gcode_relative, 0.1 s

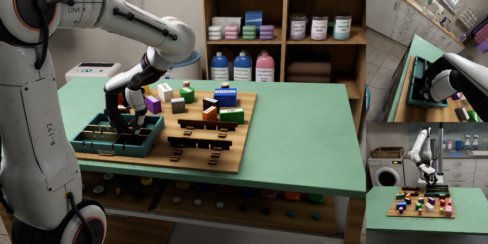R 481 56 78, 3 8 -100, 30 95 8, 22, tips 21 45 176, 34 88 178, 9 88 178, -14 58 89, -31 56 81. Base. Camera -332 -343 559, 84 26 -47, 25 -97 -8

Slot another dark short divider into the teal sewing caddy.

G91 G1 X2.7 Y-14.8 Z-1.4 A-0.1 B-0.1 C-7.6 S21.9
M100 (ring) 0.0 -0.3 1.0
